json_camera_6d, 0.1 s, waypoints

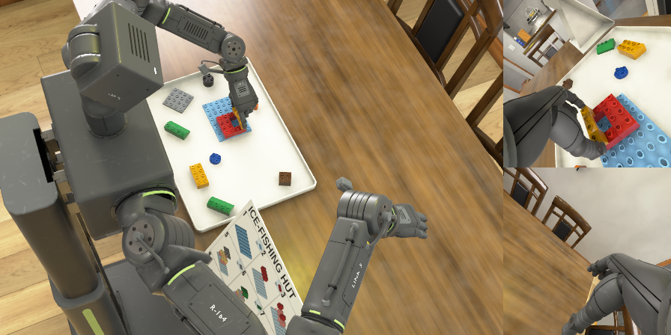R 260 118 1295, -4 48 88, 93 -30 20, 81, tips 13 -10 103, 18 89 104, 3 90 105, -11 90 102, -24 88 86. L -33 -140 1869, -3 49 87, -41 -80 43, 39, tips 13 -6 104, 13 -76 106, 5 -37 53, -9 -36 47, -18 -35 43. Base. Camera 2377, 3 -48 -88
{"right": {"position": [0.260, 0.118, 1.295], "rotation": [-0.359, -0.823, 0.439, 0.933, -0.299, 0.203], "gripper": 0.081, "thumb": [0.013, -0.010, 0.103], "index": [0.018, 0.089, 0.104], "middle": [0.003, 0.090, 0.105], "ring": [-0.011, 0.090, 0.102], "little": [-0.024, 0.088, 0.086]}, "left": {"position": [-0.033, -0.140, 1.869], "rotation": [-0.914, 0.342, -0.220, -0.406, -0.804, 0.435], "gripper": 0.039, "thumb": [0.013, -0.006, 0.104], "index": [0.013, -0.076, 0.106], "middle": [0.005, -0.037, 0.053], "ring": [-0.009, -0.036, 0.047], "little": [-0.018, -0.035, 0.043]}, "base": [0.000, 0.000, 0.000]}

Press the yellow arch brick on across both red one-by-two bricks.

{"right": {"position": [0.261, 0.118, 1.295], "rotation": [-0.359, -0.823, 0.440, 0.933, -0.299, 0.202], "gripper": 0.081, "thumb": [0.013, -0.010, 0.103], "index": [0.018, 0.089, 0.104], "middle": [0.003, 0.090, 0.105], "ring": [-0.011, 0.090, 0.102], "little": [-0.024, 0.088, 0.086]}, "left": {"position": [-0.033, -0.137, 1.875], "rotation": [-0.914, 0.339, -0.224, -0.405, -0.807, 0.429], "gripper": 0.025, "thumb": [0.015, -0.025, 0.103], "index": [0.014, -0.057, 0.105], "middle": [0.005, -0.036, 0.055], "ring": [-0.009, -0.036, 0.047], "little": [-0.018, -0.036, 0.043]}, "base": [0.000, 0.000, 0.000]}
